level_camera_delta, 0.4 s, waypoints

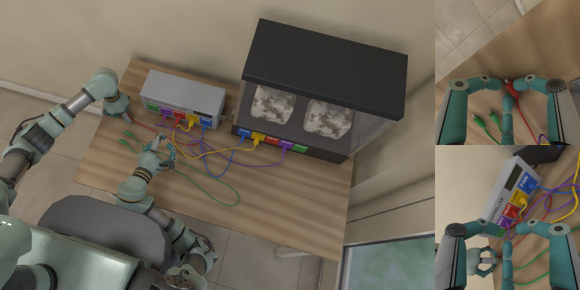R -150 980 405, 33 31 89, -9 95 -30, 30, tips 0 -23 132, 20 12 132, -20 12 132. L -341 1095 558, -1 100 0, 34 0 94, 24, tips 0 20 133, 17 -10 133, -17 -9 132. Base. Camera 1101, 3 93 37, 100 -4 0

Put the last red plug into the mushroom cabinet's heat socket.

R500500500501500500499t500500500i501500500m500500500 L500503499499501499499t500501500i500500500m500500500 B500500500
